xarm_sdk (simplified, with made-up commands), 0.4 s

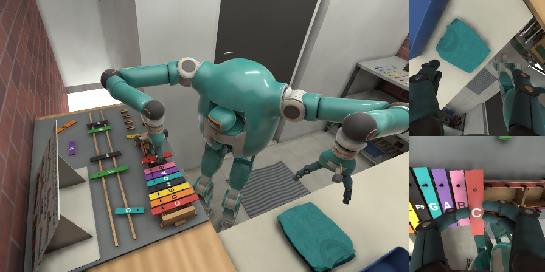R 374 -189 921, 1 0 -100, -60 -80 -1, 18, tips 0 -19 130, 12 17 131, -12 17 131. L 340 402 1080, 0 0 -100, 0 -100 0, 126, tips 0 75 145, 12 -74 147, -12 -74 147. Base. Camera 929 256 1646, -70 -31 -65, -46 89 8
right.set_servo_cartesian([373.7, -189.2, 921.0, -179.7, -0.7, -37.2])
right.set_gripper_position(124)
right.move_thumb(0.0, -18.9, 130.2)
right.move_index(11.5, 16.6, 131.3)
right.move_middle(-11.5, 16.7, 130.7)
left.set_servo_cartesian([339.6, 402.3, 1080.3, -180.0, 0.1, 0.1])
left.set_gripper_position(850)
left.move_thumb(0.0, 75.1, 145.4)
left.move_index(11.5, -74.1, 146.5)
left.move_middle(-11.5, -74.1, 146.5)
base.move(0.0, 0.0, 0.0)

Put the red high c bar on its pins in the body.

right.set_servo_cartesian([375.1, -186.2, 913.3, -179.2, -0.5, -37.2])
right.set_gripper_position(23)
right.move_thumb(0.0, -10.6, 125.9)
right.move_index(11.5, 9.0, 128.0)
right.move_middle(-11.5, 10.1, 127.7)
left.set_servo_cartesian([339.5, 402.1, 1080.3, -180.0, 0.2, 0.1])
